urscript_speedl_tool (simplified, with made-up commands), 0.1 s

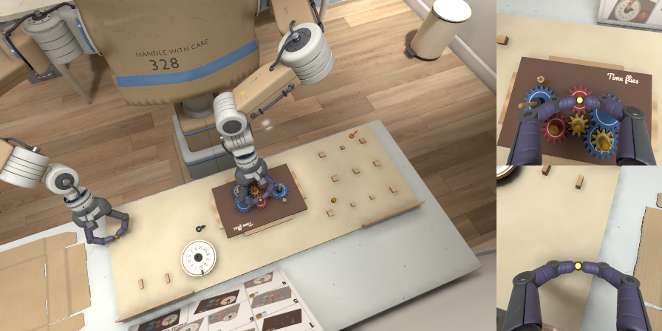R -391 808 173, 29 86 -41, -82 0 -57, 8, tips 0 -14 130, 0 11 131. L 24 782 272, 25 87 -43, -86 -1 -51, 8, tips 0 13 130, 0 -11 131. Base. Camera 1651, -2 90 44, 100 2 0

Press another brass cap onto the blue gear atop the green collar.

right: speedl(in_tool([0.000, 0.000, 0.000, 0.00, 0.00, 0.00]), a=5)
right: rq_move(255)
right: set_thumb([0.000, 0.015, -0.010])
right: set_index([0.000, -0.010, -0.010])
left: speedl(in_tool([0.000, 0.000, 0.000, 0.00, 0.00, 0.00]), a=5)
left: rq_move(255)
left: set_thumb([0.000, 0.000, 0.000])
left: set_index([0.000, 0.000, 0.000])
set_base([0.000, 0.000, 0.00])
